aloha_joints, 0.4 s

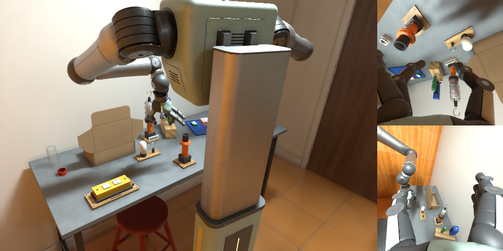R joints 36 70 -9 100 -61 53 129, 521 -269 1423, 18 97 -14, 93 -12 34, 126, tips 0 -75 145, 23 74 147, 0 74 147, -23 74 147. L joints 62 23 -88 113 -78 -43 54, 431 -1 996, 28 -18 -94, 47 88 -3, 57, tips 0 38 145, 23 -101 130, 0 -37 146, -23 -101 130. Torso joints 929. Camera -589 459 1518, 77 -46 -43, -49 -87 5
[1.085, 0.397, -1.532, 1.973, -1.363, -0.748, 0.944, 0.45, 0.000, 0.038, 0.145, 0.023, -0.101, 0.130, 0.000, -0.037, 0.146, -0.023, -0.101, 0.130, 0.633, 1.216, -0.164, 1.750, -1.060, 0.925, 2.249, 1.00, 0.000, -0.075, 0.145, 0.023, 0.074, 0.147, 0.000, 0.074, 0.147, -0.023, 0.074, 0.147, 0.929]

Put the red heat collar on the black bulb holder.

[1.301, 0.648, -1.651, 2.047, -1.254, -0.550, 0.981, 0.46, 0.000, 0.038, 0.145, 0.023, -0.103, 0.129, 0.000, -0.038, 0.146, -0.023, -0.103, 0.129, 0.632, 1.218, -0.164, 1.749, -1.060, 0.927, 2.248, 1.00, 0.000, -0.075, 0.145, 0.023, 0.074, 0.147, 0.000, 0.074, 0.147, -0.023, 0.074, 0.147, 0.929]
